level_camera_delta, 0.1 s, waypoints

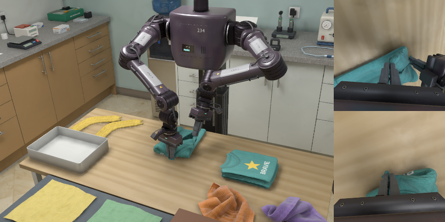R -32 968 1364, 0 100 0, -73 0 68, 3. L 86 902 1438, -30 91 -27, -67 -40 -62, 3. Base. Camera 985, -2 47 88, 100 5 0

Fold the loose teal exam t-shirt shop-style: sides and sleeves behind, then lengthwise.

R501503500499500501501 L499500499500500500501 B500500500
